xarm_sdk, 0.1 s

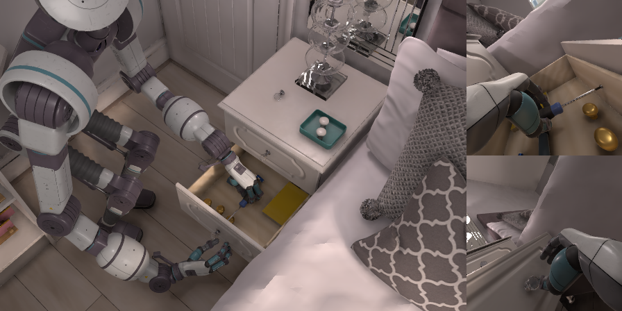R 527 -193 361, 47 88 0, 82 -43 38, 38, tips 17 33 151, 34 91 155, 9 91 154. L 589 23 374, 23 -11 -97, -88 39 -26, 25, tips 21 -34 153, 33 -77 154, 9 -80 154. Base. Camera 793 -895 2018, -15 55 -82, 97 23 -3
right.set_servo_cartesian([526.8, -192.8, 360.7, 90.2, -67.4, 152.1])
right.set_gripper_position(272)
right.move_thumb(16.7, 33.0, 151.5)
right.move_index(33.8, 91.5, 154.6)
right.move_middle(8.6, 91.4, 154.4)
left.set_servo_cartesian([589.2, 22.8, 373.7, -165.2, -0.5, -114.0])
left.set_gripper_position(177)
left.move_thumb(21.2, -33.6, 153.0)
left.move_index(33.5, -77.4, 154.4)
left.move_middle(9.0, -80.0, 154.1)
base.move(0.0, 0.0, 0.0)

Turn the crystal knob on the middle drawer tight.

right.set_servo_cartesian([516.0, -186.6, 359.7, 90.3, -67.5, 152.0])
right.set_gripper_position(344)
right.move_thumb(20.7, 22.0, 153.4)
right.move_index(34.2, 92.0, 154.4)
right.move_middle(8.5, 92.1, 154.2)
left.set_servo_cartesian([588.7, 21.0, 374.5, -165.1, -0.6, -114.0])
left.set_gripper_position(72)
left.move_thumb(26.2, -72.6, 138.0)
left.move_index(31.1, -60.5, 148.4)
left.move_middle(7.9, -62.2, 146.3)
base.move(-0.1, 0.0, 0.0)
